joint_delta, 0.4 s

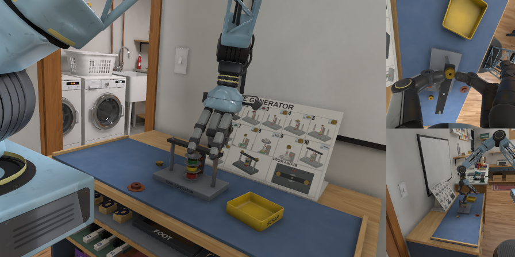R joints 54 42 59 112 -42 60 -160, 613 -112 151, -13 -2 -99, -99 -10 13, 18, tips 0 -23 158, 30 114 165, 0 18 160, -30 114 165. Torso joints 521. Camera -99 -438 411, 84 48 -26, 52 -85 9

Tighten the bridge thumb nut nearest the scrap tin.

R476453421504614429844485t500507497i500487508m500488494r500489507
